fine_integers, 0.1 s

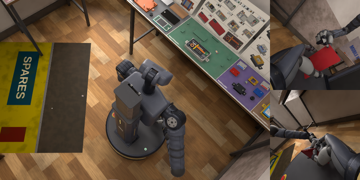R 136 -59 403, -24 88 -41, 97 26 0, 0, tips 17 38 106, 19 50 108, 7 45 63, -10 42 56, -22 41 51. L 137 -36 341, -92 -40 -4, -40 92 0, 89, tips 15 5 124, 24 -99 125, 6 -99 125, -10 -40 66, -22 -39 59. Base. Camera -400 -314 2164, 29 27 -92, 74 -67 4
13615,-5866,40307,-12732,-16582,-8265,0,1748,3831,10629,1931,5044,10783,675,4539,6258,-979,4204,5610,-2184,4142,5063,13717,-3615,34102,3317,-15817,3178,8900,1473,503,12426,2386,-9897,12522,611,-9896,12518,-965,-3986,6597,-2160,-3943,5936,0,0,0

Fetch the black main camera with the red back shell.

13621,-5889,40263,-12735,-16580,-8265,0,1864,4590,10285,2076,4378,10349,674,4456,6310,-989,4220,5599,-2112,4064,5124,13135,-3852,34065,3512,-15972,3344,8891,1479,497,12429,2378,-9890,12508,608,-9914,12518,-968,-3978,6597,-2146,-3944,5943,1,4,1
